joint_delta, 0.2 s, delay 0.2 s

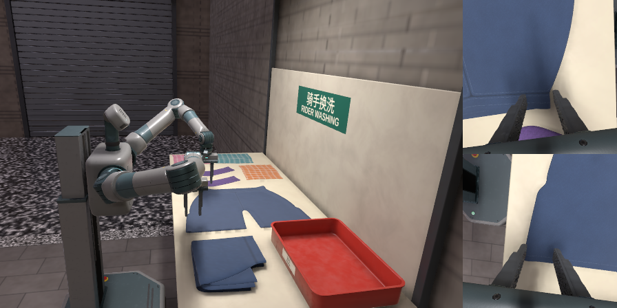R joints 119 46 -105 136 -72 80 -4, 417 -196 76, 0 0 -100, 100 0 0, 51. L joints 129 34 -126 117 -65 67 -23, 520 181 78, 0 0 -100, -100 1 0, 51. Torso joints 522. Base. Camera 304 -1551 775, 20 94 -29, 98 -19 4

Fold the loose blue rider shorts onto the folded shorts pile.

R473498485514459484517500 L470506496505465487512500 B500500500
